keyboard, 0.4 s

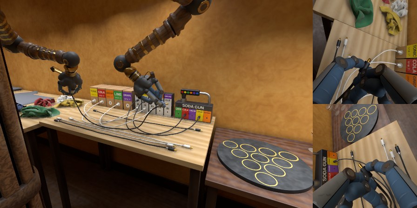R 34 231 774, 71 71 -4, -71 71 3, 0, tips 0 21 145, 15 -1 178, 0 -25 105, -14 3 177. L -569 231 1017, -40 77 50, -48 -64 60, 0, tips 0 -21 145, 15 -1 177, 0 25 105, -15 0 178. Base. Camera 429, 0 29 96, 100 -1 0

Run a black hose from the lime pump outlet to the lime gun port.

R> d13 r1 w32 q13 j1 L> d101 s2 i1 e12
